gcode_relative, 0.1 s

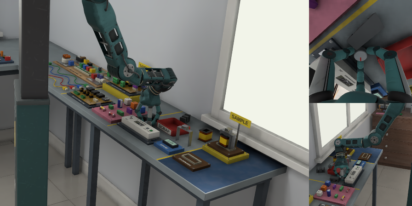R 401 218 817, 0 1 -100, 73 -68 -1, 35, tips 0 -26 151, 23 13 152, -21 12 152. Base. Camera -228 -1640 1622, 31 89 -34, 95 -30 10

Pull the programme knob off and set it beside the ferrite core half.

G91 G1 X-0.3 Y0.5 Z10.4 A0.0 B0.0 C0.0 S61.3
M100 (thumb) 0.0 -6.3 0.3
M100 (index) 5.6 2.9 0.3
M100 (middle) -5.3 3.5 0.3
